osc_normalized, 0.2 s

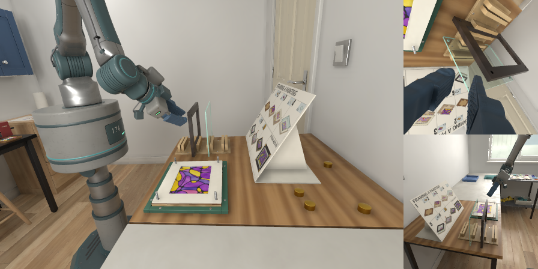R 516 -167 208, 41 70 -59, -34 71 62, 23. Base. Camera 677 -810 352, -13 94 -32, 99 11 -8

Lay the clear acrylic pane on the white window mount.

[0.071, 0.143, 0.083, -0.255, -0.021, 0.322, 0.49, 0.000, 0.000, 0.000]
